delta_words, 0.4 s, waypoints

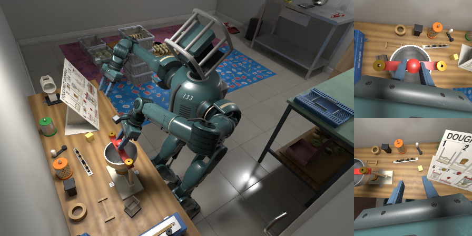R -304 688 902, -39 84 -38, -71 -1 70, 47. L -181 736 613, -48 86 -20, -39 0 92, 32. Base. Camera 1790, 6 68 73, 100 -8 0

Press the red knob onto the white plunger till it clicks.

R left 1 up 1 near 1 L near 1 tipaway 1 tipright 1 open 18 B500500500
